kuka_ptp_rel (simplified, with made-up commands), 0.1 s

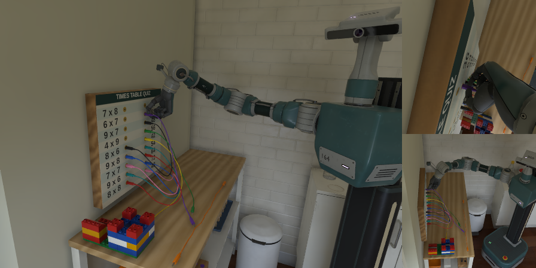R joints 91 61 -66 80 -111 95 -23, 645 -418 326, 77 22 -60, -38 -60 -71, 1, tips 16 35 107, 19 56 108, 6 45 63, -10 43 56, -22 42 51. Torso joints 591. Base. Camera 667 543 511, -25 -93 -26, -97 24 5

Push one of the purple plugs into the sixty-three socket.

GRIP(3.6)
SET_index({index_x 0.0, index_y 1.9, index_z -0.1})
